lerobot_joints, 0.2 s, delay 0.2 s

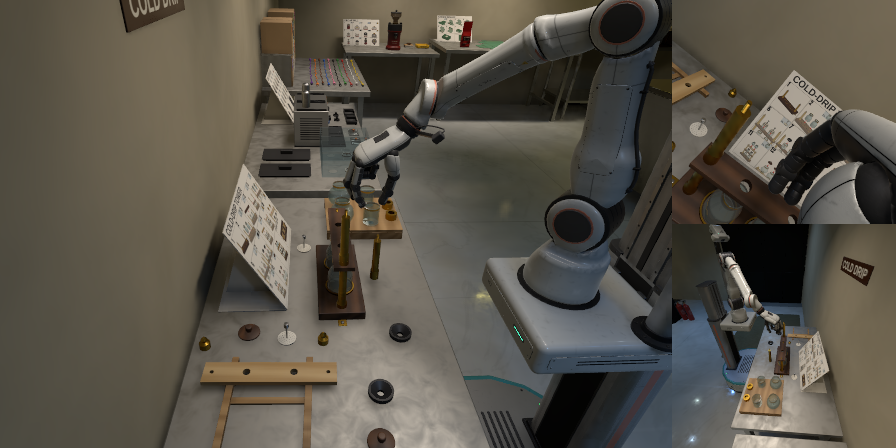R joints 50 0 125 35 48 -100, 448 -278 310, 0 -1 -100, 100 6 0, 35, tips 22 39 177, 33 95 178, 9 95 178, -14 57 93, -31 56 84. Torso joints 553. Base. Camera 618 702 840, -7 -85 -53, -100 6 3
{"j1.pos": 50.2, "j2.pos": 0.3, "j3.pos": 125.1, "j4.pos": 35.4, "j5.pos": 47.5, "j6.pos": -99.7, "grip.pos": 26, "thumb_x.pos": 21.6, "thumb_y.pos": 38.6, "thumb_z.pos": 176.9, "index_x.pos": 33.3, "index_y.pos": 94.8, "index_z.pos": 178.1, "middle_x.pos": 8.9, "middle_y.pos": 94.6, "middle_z.pos": 178.0, "ring_x.pos": -14.0, "ring_y.pos": 56.8, "ring_z.pos": 93.5, "little_x.pos": -30.7, "little_y.pos": 55.9, "little_z.pos": 84.1, "t1.pos": 552.7, "forward.pos": 0.0, "left.pos": 0.0, "turn_left.pos": 0.0}

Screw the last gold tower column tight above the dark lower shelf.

{"j1.pos": 56.1, "j2.pos": 10.6, "j3.pos": 118.3, "j4.pos": 31.5, "j5.pos": 60.8, "j6.pos": -123.3, "grip.pos": 26, "thumb_x.pos": 21.7, "thumb_y.pos": 38.7, "thumb_z.pos": 176.9, "index_x.pos": 33.3, "index_y.pos": 95.2, "index_z.pos": 178.1, "middle_x.pos": 8.9, "middle_y.pos": 94.5, "middle_z.pos": 178.0, "ring_x.pos": -14.0, "ring_y.pos": 56.7, "ring_z.pos": 93.5, "little_x.pos": -30.5, "little_y.pos": 56.0, "little_z.pos": 84.1, "t1.pos": 552.6, "forward.pos": 0.0, "left.pos": 0.0, "turn_left.pos": 0.0}
